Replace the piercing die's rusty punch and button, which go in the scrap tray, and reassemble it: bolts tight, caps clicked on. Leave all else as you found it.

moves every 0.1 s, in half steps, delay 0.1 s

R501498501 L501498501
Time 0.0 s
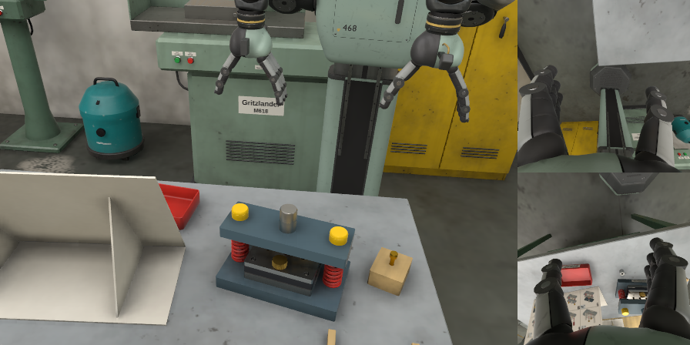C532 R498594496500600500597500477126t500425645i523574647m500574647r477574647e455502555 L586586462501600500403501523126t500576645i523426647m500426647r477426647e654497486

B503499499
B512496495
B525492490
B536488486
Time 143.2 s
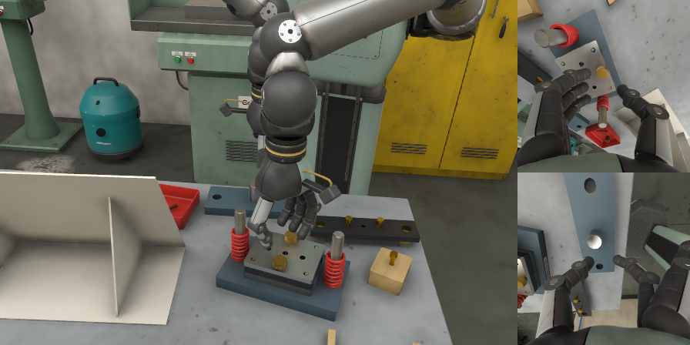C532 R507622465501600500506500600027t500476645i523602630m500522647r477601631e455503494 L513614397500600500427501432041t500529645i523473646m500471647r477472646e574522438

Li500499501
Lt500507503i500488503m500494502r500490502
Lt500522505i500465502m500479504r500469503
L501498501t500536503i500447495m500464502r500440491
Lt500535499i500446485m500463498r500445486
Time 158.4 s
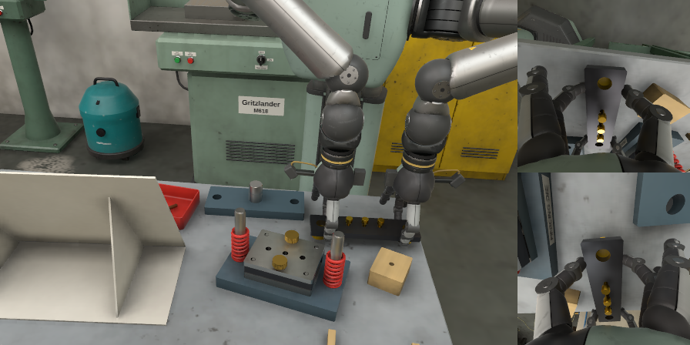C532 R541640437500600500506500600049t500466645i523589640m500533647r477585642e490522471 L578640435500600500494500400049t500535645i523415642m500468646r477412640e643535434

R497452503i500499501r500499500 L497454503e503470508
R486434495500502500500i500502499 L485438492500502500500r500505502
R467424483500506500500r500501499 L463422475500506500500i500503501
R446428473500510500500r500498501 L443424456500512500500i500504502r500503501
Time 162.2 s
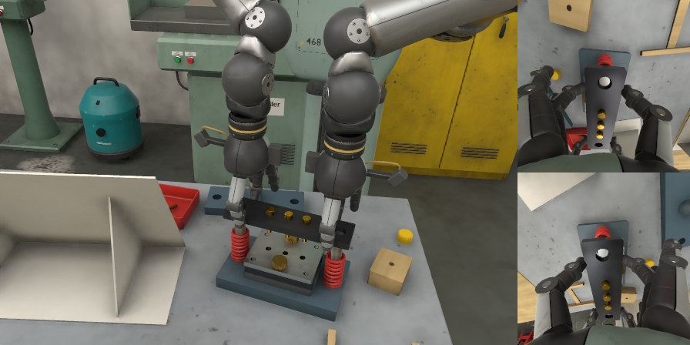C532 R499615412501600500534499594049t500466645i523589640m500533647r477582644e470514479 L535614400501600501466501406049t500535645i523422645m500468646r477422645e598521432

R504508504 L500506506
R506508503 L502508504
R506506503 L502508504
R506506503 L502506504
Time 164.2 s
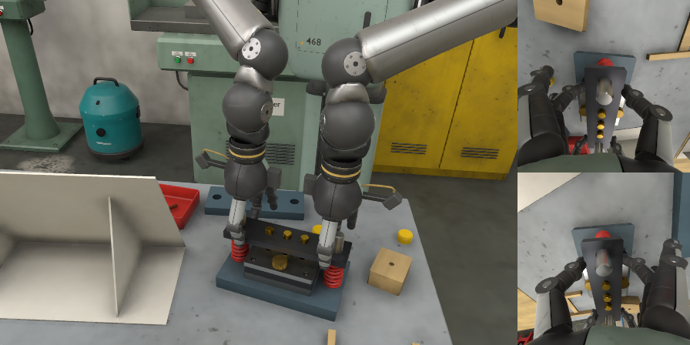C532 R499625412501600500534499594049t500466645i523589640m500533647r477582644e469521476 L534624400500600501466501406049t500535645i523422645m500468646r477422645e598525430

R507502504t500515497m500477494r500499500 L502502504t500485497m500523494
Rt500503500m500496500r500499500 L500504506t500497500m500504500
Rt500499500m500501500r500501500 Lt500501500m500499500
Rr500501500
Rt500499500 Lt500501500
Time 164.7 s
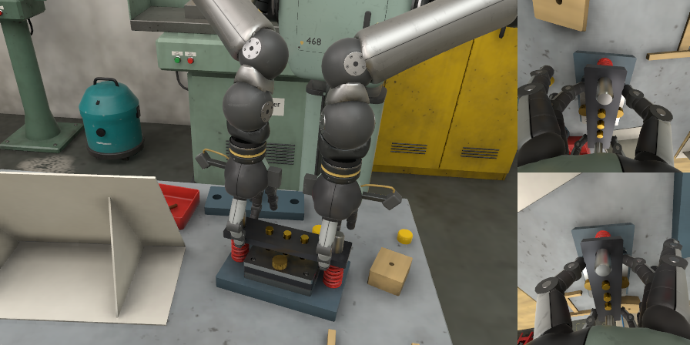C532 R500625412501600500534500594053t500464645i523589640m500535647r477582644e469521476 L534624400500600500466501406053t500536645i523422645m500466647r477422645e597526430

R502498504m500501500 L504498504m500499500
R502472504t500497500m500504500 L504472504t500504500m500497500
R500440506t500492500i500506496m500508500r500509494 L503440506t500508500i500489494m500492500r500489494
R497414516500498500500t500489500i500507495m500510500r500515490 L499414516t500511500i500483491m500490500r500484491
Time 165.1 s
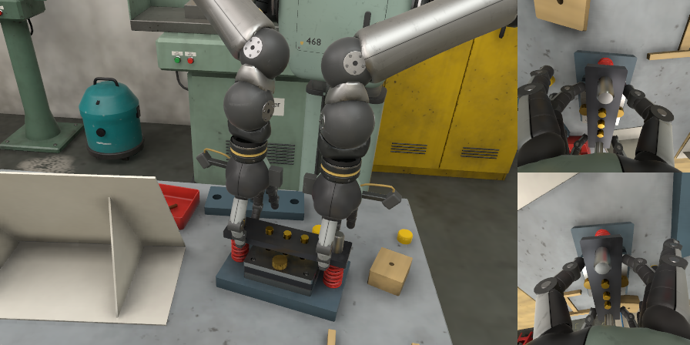C532 R500621412501600500534500594057t500462645i523589640m500537647r477582644e469518477 L534621400501600501466501406057t500539645i523422645m500464647r477422645e598522431

R493410532500496500500t500488500m500511500r500516489 L496410534500496500500t500512500m500488500r500481488e502448521
R482442559500492500500t500489500i500506495m500511500r500512491 L486440569500490500500t500511500i500487491m500488500r500487491e501448523
R473484583501486501500t500489500i500505496m500511500r500507494 L478482602500486500500t500511500m500488500r500491493e499472513
R468514595503484500500t500488500m500511500r500504496 L475512615501486499500t500512500i500495495m500489500r500494495e493498502
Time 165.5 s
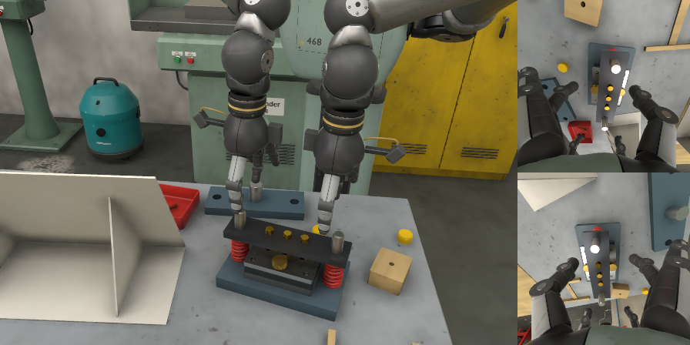C532 R497606421501600500529500596083t500449645i523596635m500550647r477599632e461508486 L533606410500600500471500404084t500551645i523403634m500450647r477402633e600512435

R468526598501484499500i500504497m500509500r500503498 L475524615501484499500t500509500i500496496m500492500
R470528596500484500500i500504496 L475528615500484500500
R471528595501484501500i500504496 L476528616500484500500
R474530595501486501500e450504544 L477530614500484500500
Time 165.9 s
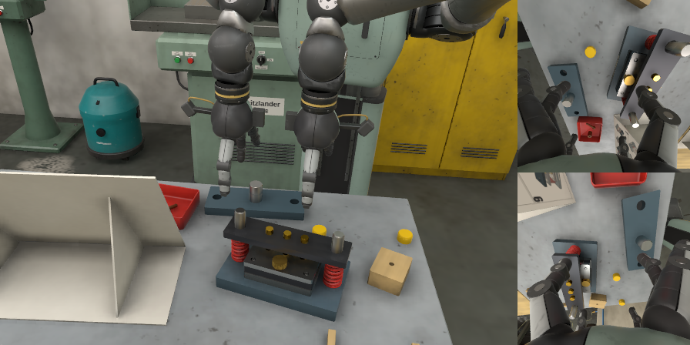C532 R490612441500600500517500598102t500440645i523599632m500560647r477603629e446508497 L527611435500600500482500402102t500561645i523398630m500441647r477398630e596515434

R475536593500486500500e453508543 L479536613501486501500
R479554580501488499500e457528526 L481554596501488501500
R485574562503490500500e455562505 L484574574501490501500
R490578534501494501500 L492580541500494500500
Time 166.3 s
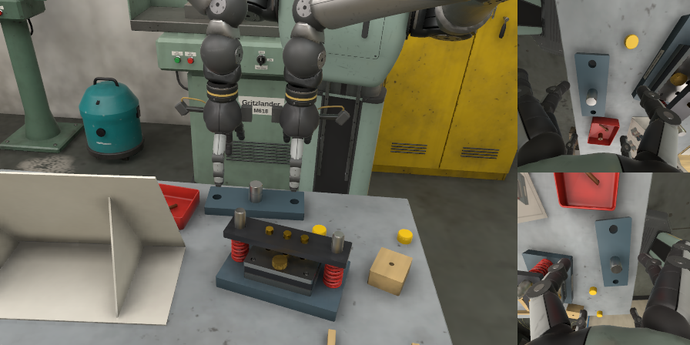C532 R485622460501600500508500600103t500439645i523599633m500560647r477603629e436515504 L522622457500600499492499400103t500561645i523398629m500440647r477398630e584523434

R498570514 L499570516
R503538503 L503538503
R504510501 L506512503501500501500
R503498503
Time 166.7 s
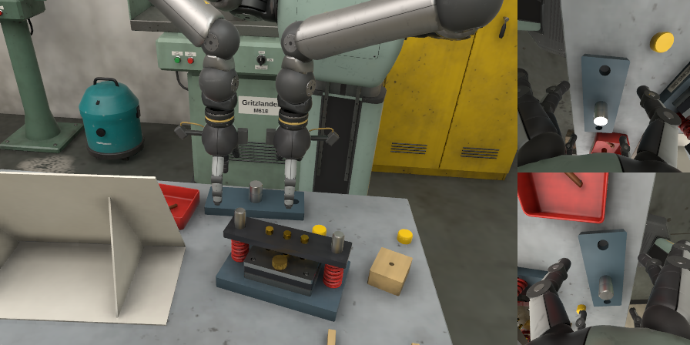C532 R484634462500600500506500600103t500439645i523599633m500560647r477603629e434522501 L521634461500600500494500400103t500562645i523398629m500440647r477398630e581529433

hold
hold
hold
R503498500 L501498499
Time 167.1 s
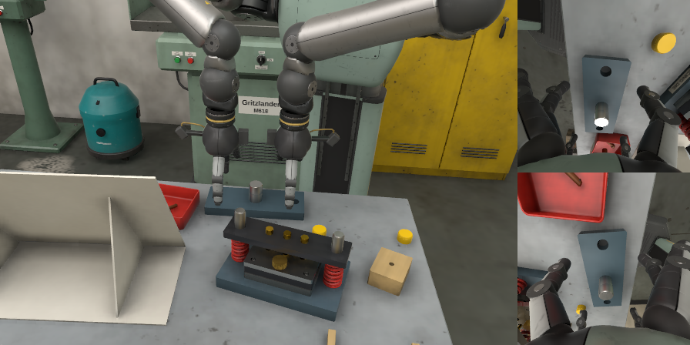C532 R484634463500600500506500600103t500439645i523599633m500560647r477603629e434522501 L521634461500600500494500400103t500562645i523398629m500440647r477398630e581530433

R506498500
L503498500
hold
hold
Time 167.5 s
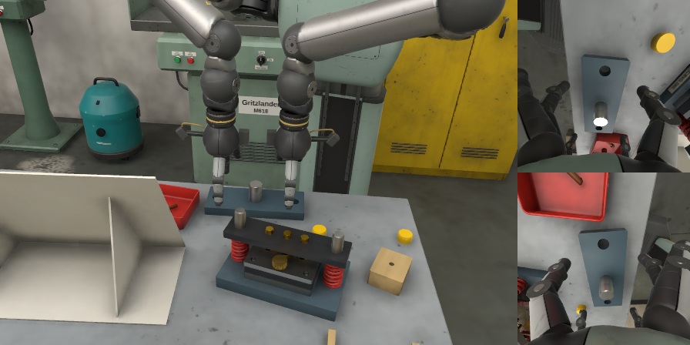C532 R484634463500600500506500600103t500439645i523599633m500560647r477603629e435522501 L521634461500600500494500400103t500562645i523398629m500440647r477398630e581530433

hold
R500522500 L503524500500502500500e492512500
R500546500500502500500e495542485 L504548498e489526498
R501550499e489556485 L501552499500502500500
R501538499 L500540500
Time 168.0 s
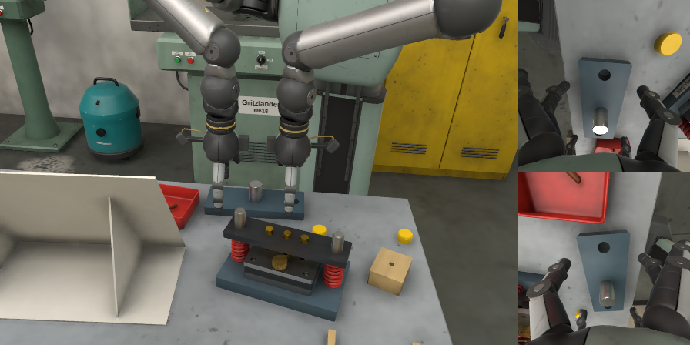C532 R484641462500600500507500600103t500439645i523599633m500560647r477603629e434529498 L522641460500600500493500400103t500562645i523398629m500440647r477398630e579534433

R501520501 L501522501
L504506504499500501500
R503498503
hold
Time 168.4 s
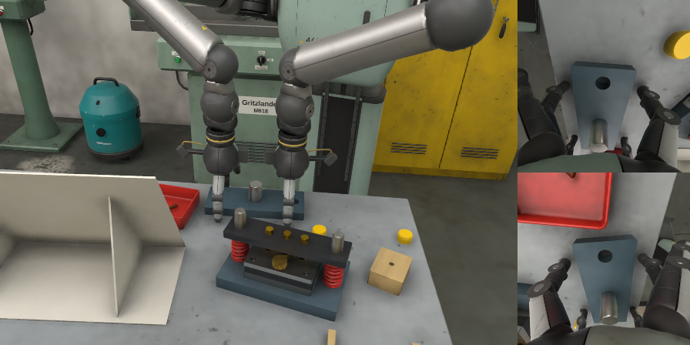C532 R484645462500600500507500600103t500439645i523599633m500560647r477603629e433531497 L521645460500600500493500400103t500562645i523398629m500440647r477398630e578536432

L501498499
hold
Rt500505500m500498500 Lt500495500m500503500
Rt500508500m500494500 Lt500492500m500506500
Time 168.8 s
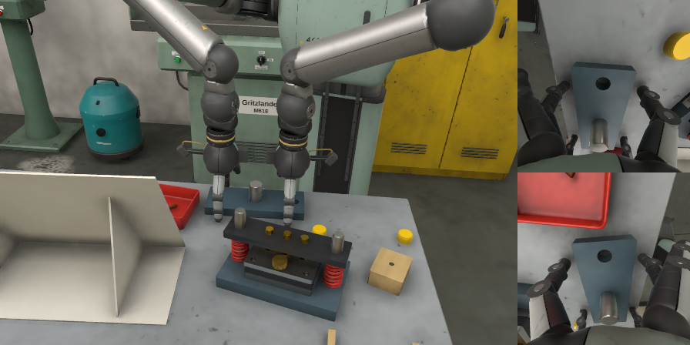C532 R484645462500600500507500600103t500439645i523599633m500560647r477603629e433531497 L521645460500600500493500400103t500561645i523398629m500440647r477398630e579536432

Rt500511500m500491500 Lt500489500m500509500
Rt500509500m500490500 Lt500491500m500511500
Rm500489500 Lt500493500m500511500
Rt500505500m500489500 Lt500495500m500499500
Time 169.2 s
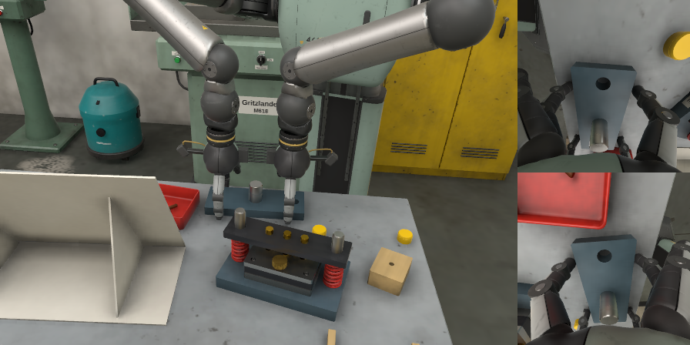C532 R484645462500600500507500600084t500449645i523599633m500551647r477603629e433531497 L521645460500600500493500400084t500551645i523398629m500450647r477398630e579536432

Rt500505500m500502500 Lt500495500m500498500
Rt500497500m500500499 Lt500498500i500500501m500512500
Rt500513500i500502498m500472497r500498502 Lt500479498i500503503m500542492r500504504
Rt500532495i500499500m500445485r500495504 Lt500461492i500506505m500564477r500506505
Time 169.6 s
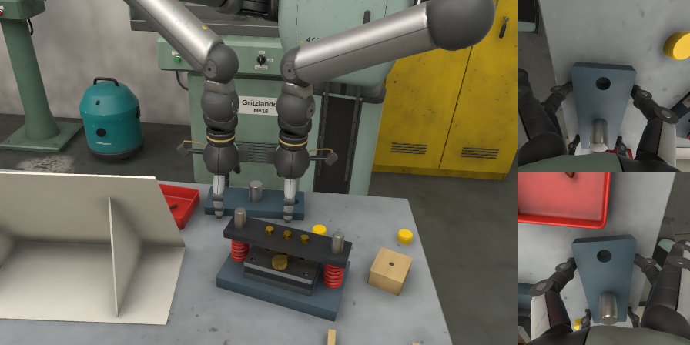C532 R484645462500600500507500600082t500450645i523599633m500551647r477602629e433531497 L521645460500600500493500400080t500549645i523398629m500451647r477398630e579536432

Rt500546487i500496503m500431469r500494505 Lt500455488i500506505m500568470r500506505
Ri500495503m500433470r500494505 Lt500451485i500506505m500568467r500506505
Rt500549484i500497502m500432466r500494505 Li500506505r500506505
Rt500548485i500499501r500494505 Li500507505r500507505
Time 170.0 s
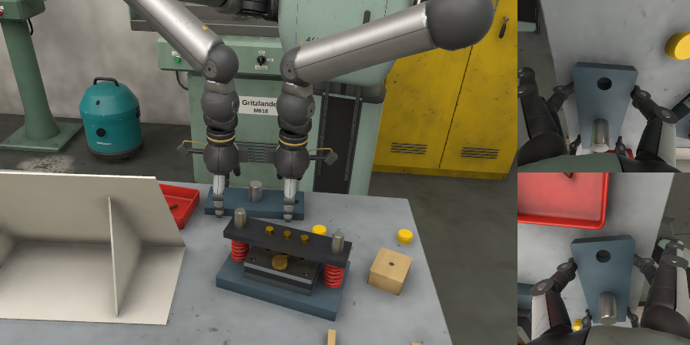C532 R484645463500600500507500600076t500453645i523590639m500547647r477596635e433532497 L521645460500600500492500400076t500547645i523404635m500453647r477405635e578536432

R501496499t500547485i500501500r500494505 L503496500i500507505
R501492499i500501499m500431466 L503492500
R503486500 L501488499t500453486i500504503r500503502
R503482500i500498501 L503482500t500453485i500502501r500504502
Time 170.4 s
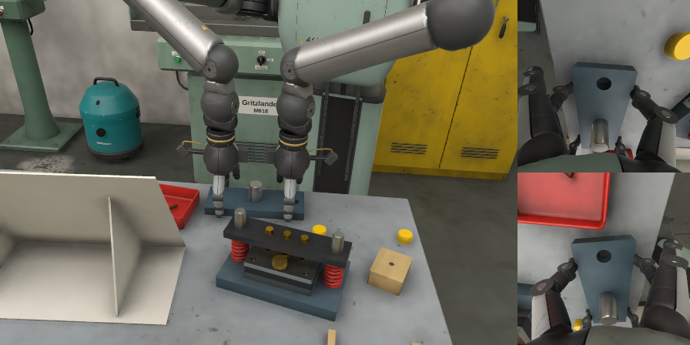C532 R484645462500600501507499600076t500453645i523589640m500547647r477589640e433531498 L521645460500600500493500400076t500547645i523411640m500453647r477411640e579536432

R503466500i500496502 L501466501
R503442503 L504442504t500453486i500499499
R504416504i500496502r500501499 L504418504r500504502
R504386504i500495502 L503386506
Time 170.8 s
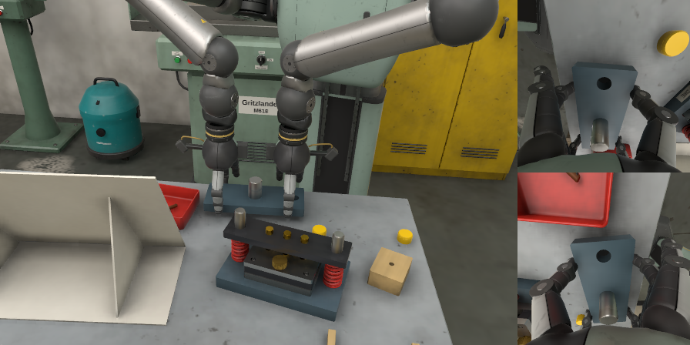C532 R484638462500600500507500600076t500453645i523585642m500547647r477587641e433526501 L521638460500600500493500400076t500547645i523417643m500453647r477415642e581530433

R504372498 L504372498r500504502
R507374493500502500500i500496502e510436531 L505376491500502500500e534430520
R513394471500506500500i500497502e525446509 L511396464500506500500r500503501e542442513
R520422440499510501500e540462477 L519422428500510500500e550460507
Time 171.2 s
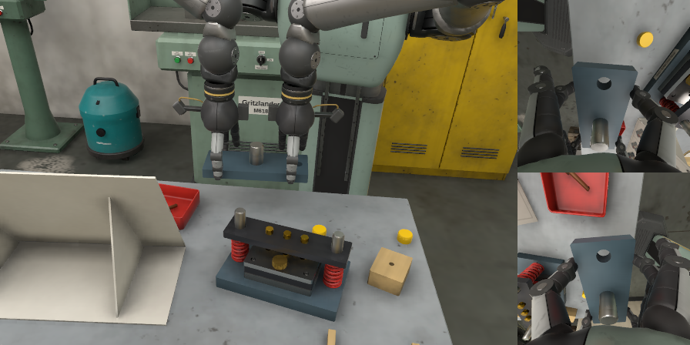C532 R484614461500600500508500600076t500453645i523580644m500547647r477584643e434513507 L522614458500600499491499400076t500547645i523416643m500453647r477419644e589515436

R528452412500512500500e554480449 L526454397501512501500r500503501e551480500
R532474399500514500500e560494436 L529478381500514500500e542492498
R532488402499516501500e563502433 L528488382500516500500e528498496
R531488404499516501500e569506436 L527488384499516501500e518498498
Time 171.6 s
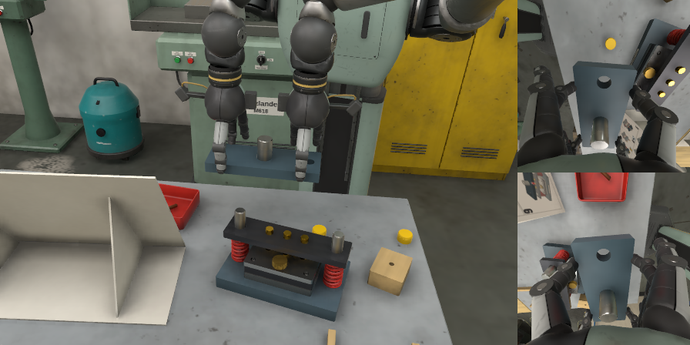C532 R490607442500600501517499598076t500453645i523578645m500547647r477584643e446511495 L527607436500600501482501402076t500548645i523416643m500454647r477422645e598513435

R531486406497516500500e573508437 L527486390499516501500t500451485e510500498
R531484406497516500500e579514439 L528486388497516500500e499502499
R530486414497514500500e579516445 L524488395497514500500e487504499
R526488424496512502500e575516452 L521490408497512500500e480506501
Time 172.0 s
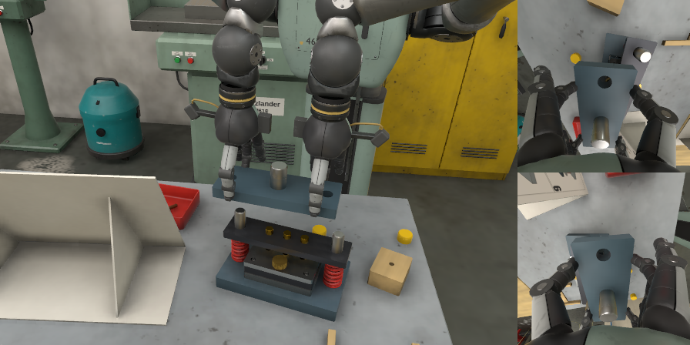C532 R496607421500600501529499596076t500453645i523578645m500547647r477584643e462514482 L532607410500600501470501404076t500548645i523416643m500454647r477422645e600514434

R517488448496508502500e556512467 L514488440497508500500e480504501
R506486481497504500500e528506484 L506486478497504500500e486502501
Re510502495 Le489500501
hold
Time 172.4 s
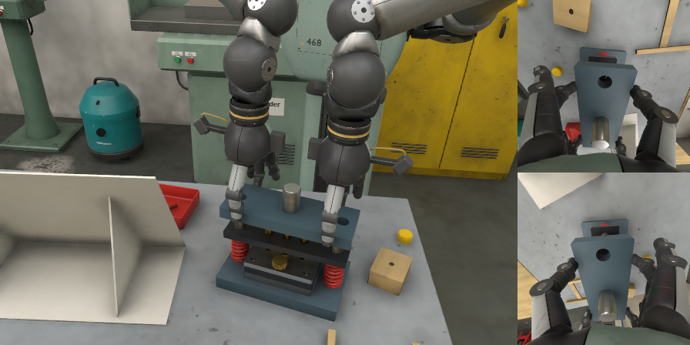C532 R499607411500600501534499594076t500453645i523578645m500547647r477584643e469516478 L535607398500600501466501406076t500548645i523416643m500454647r477422645e599514434

R499486507
hold
hold
hold
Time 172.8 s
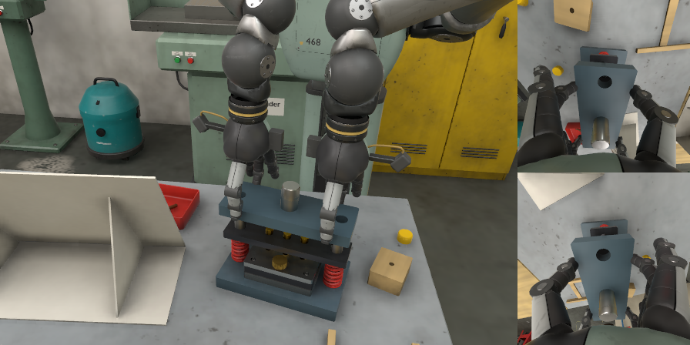C532 R499607411500600500534500594076t500453645i523578645m500547647r477584643e469516479 L534607399500600500466500406076t500548645i523416643m500454647r477422645e599514434

hold
hold
R499488507
R500492508500500497500 L500490508
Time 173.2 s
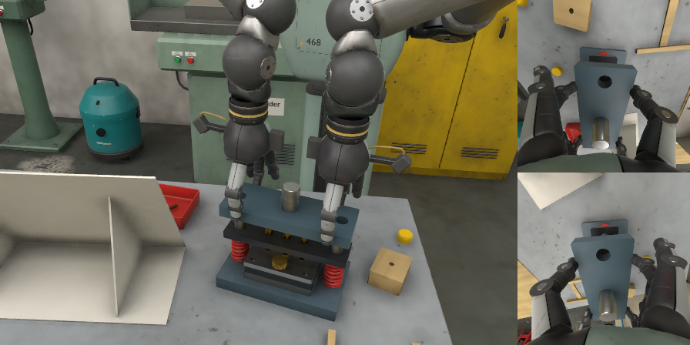C532 R499607411500600500534500594076t500453645i523578645m500547647r477584643e468516479 L534607399500600500466500406076t500548645i523416643m500454647r477422645e599514434

R499496510 L501494511500500497500
R499496510 L501498511
R500496508 L500498508
R502498507 L502496507501502499500
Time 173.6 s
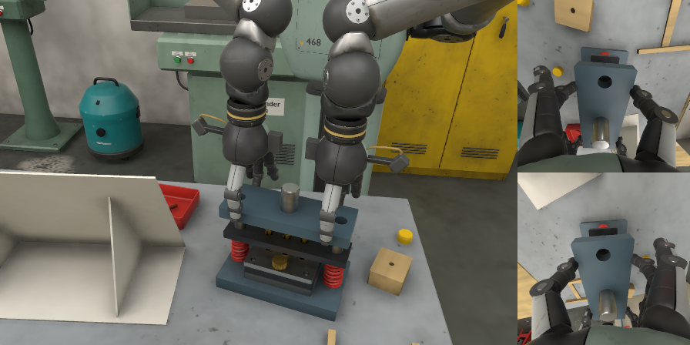C532 R499609412501600501533499594076t500453645i523578645m500547647r477584643e467517479 L534609400501600500466501406076t500548645i523416643m500454647r477422645e598515434

R502498507 L502496507
R500498506 L500498506
R500498506 L500498506
R500498506 L500498506
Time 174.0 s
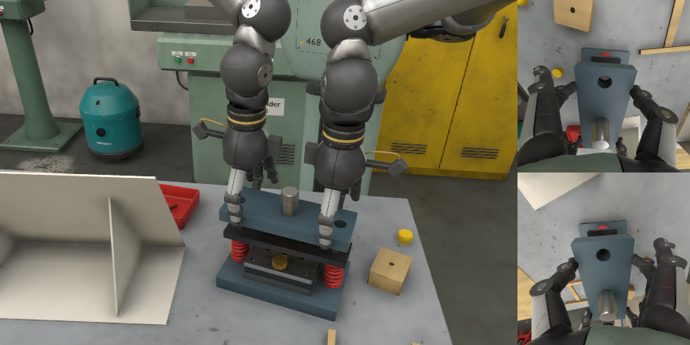C532 R499611412501600501534499594076t500453645i523578645m500547647r477584643e466518478 L534611400502600501466501406076t500548645i523416643m500454647r477422645e597516434

R500498506499500499500 L502498507
R502498504 L502498507
R502496504 L502496504e490504499
R502496504 L502498504e490504499
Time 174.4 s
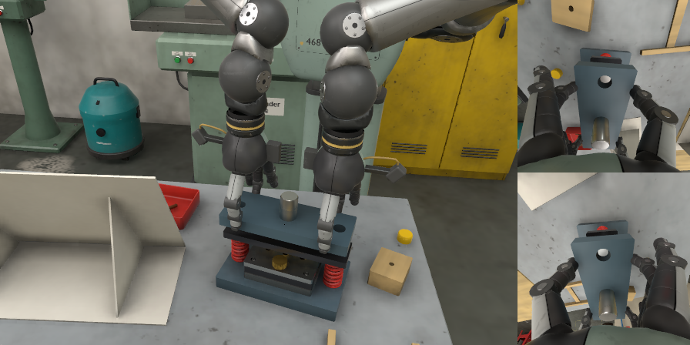C532 R499613412502600501534499594076t500453645i523578645m500547647r477584643e466519478 L534613400502600501466501406076t500548645i523416643m500454647r477422645e597517433

R500498506 L502498507e490506499
R500498506 L502498507e490506499
R500498506 L500496506e490506499
R502498504 L500496506e490506499
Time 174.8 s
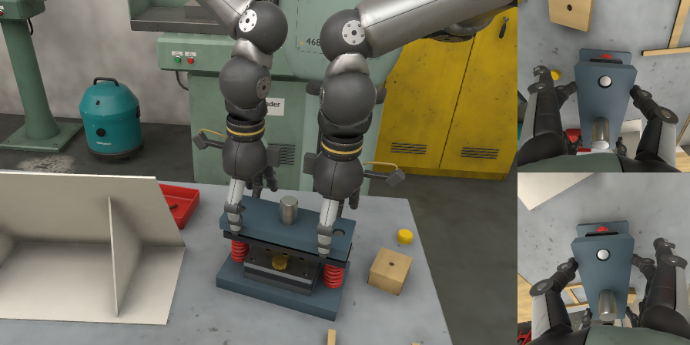C532 R499615412502600501534499594076t500453645i523578645m500547647r477584643e465520478 L534615400502600501466501406076t500548645i523416643m500454647r477422645e597519433

R500498506 L502498507e490506499
R502496504 L502498504e490506499
R502496504 L500498506e490506499
R500498506 L500496506e490506499
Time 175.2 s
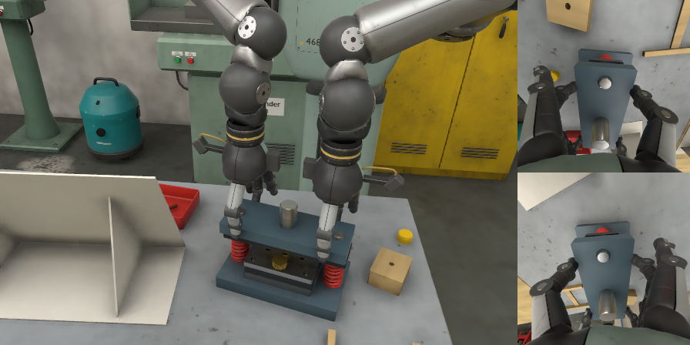C532 R499618412502600501534499594076t500453645i523578645m500547647r477584643e465522477 L534617400502600501466502406076t500548645i523416643m500454647r477422645e597520432

R500498506 L502496507e490504499
R500498506 L500496506e490506499
R502496504 L500496506e490506499
Le489504501
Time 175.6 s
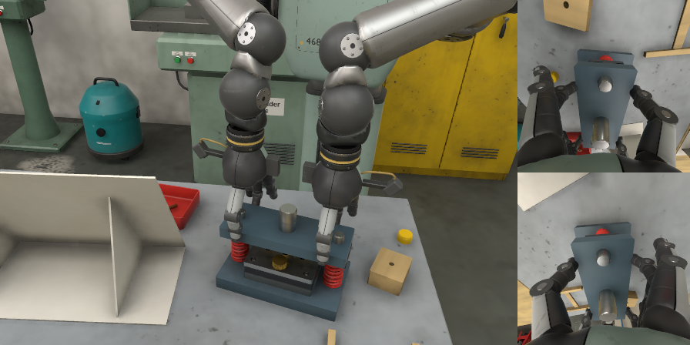C532 R499619412502600500534499594076t500453645i523578645m500547647r477584643e465523477 L534619400502600501466501406076t500548645i523416643m500454647r477422645e597521432

L502494504500500500500
R502488504 L502486504
hold
hold
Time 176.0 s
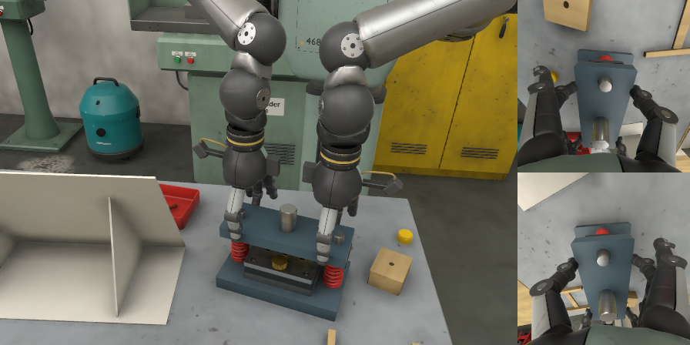C532 R499619412502600501534499594076t500453645i523578645m500547647r477584643e465523477 L534619400502600501466501406076t500548645i523416643m500454647r477422645e597521432

hold
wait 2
R502500504t500530494m500453487r500503498 L500500506t500468494i500497498m500546487
Rt500505500m500491500r500501500 Lt500494500i500499500m500509500
Rt500499500m500500501 Lt500501500m500500501
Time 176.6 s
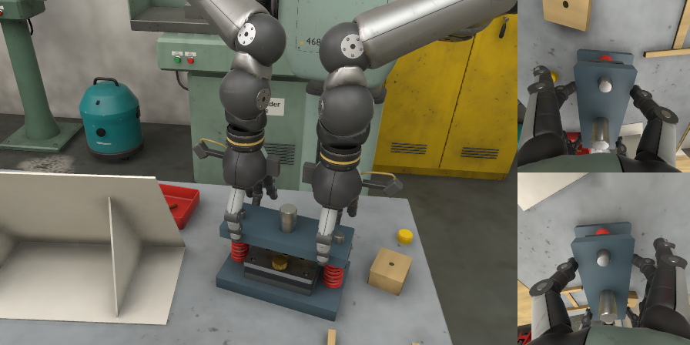C532 R499619412502600500534499594078t500451645i523578645m500547647r477584643e465523477 L534619400501600500466501406078t500549645i523416643m500454647r477422645e597521432

Rm500501500 L502500504m500499500
Rt500501500 Lt500499500
Rt500499500m500500499r500499501 Lt500500501i500501501m500500499
Rt500496500i500504498m500503500r500503498 Lt500503500i500497498m500496500r500495498
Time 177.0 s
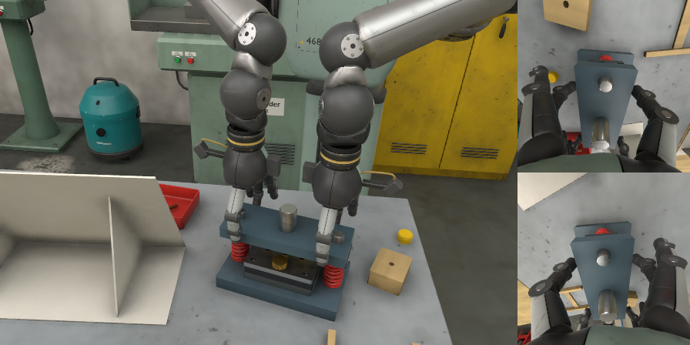C532 R499620412502600500534499594082t500450645i523578645m500549647r477585643e465523477 L534619400502600501466501406082t500552645i523415643m500452647r477422645e596521432

R499494504t500494500i500513493m500505500r500509494 L502494504t500505501i500483487m500506500r500476485
R499472504t500494500i500514492r500511493 L502472504t500497501i500486489m500517499r500482489
R502446507t500497500i500513492m500502500r500508494 L503446506t500485501i500490493m500529497r500493495
R510432525500498500500t500499500i500510493r500510492 L514430526499496501500t500476499i500499499m500539490r500506504
